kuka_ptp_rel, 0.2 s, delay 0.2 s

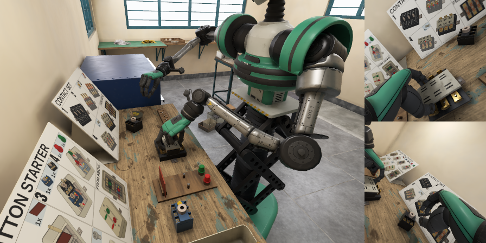R joints -20 87 -1 122 163 -1 -89, 471 -237 151, 44 32 -84, 68 49 54, 15, tips 15 32 124, 24 62 126, 6 61 125, -10 40 66, -21 40 59. L joints 30 30 -52 119 9 -85 57, 438 51 53, 1 -4 -100, -100 2 -1, 51, tips 16 -12 124, 24 -78 126, 7 -78 125, -10 -43 56, -22 -42 51. Torso joints 282. Base. Camera 607 627 504, -30 -81 -50, -94 33 2

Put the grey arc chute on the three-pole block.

L: PTP_REL {A1 0.09, A2 -0.17, A3 -0.05, A4 -0.27, A5 -0.04, A6 0.08, A7 -0.03}
L: GRIP(36.5)
